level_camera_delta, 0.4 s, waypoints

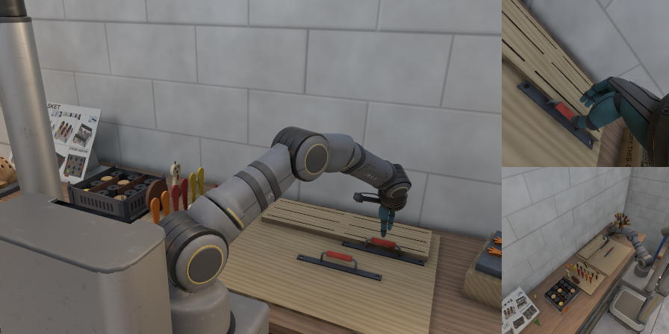R 366 571 965, 0 100 0, 44 0 90, 29, tips 12 18 105, 18 60 105, 3 60 105. Base. Camera 657, 0 38 93, 100 -1 0

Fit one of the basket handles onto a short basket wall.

R500524501500501500501t500500500i500500500m500500500 B500500500
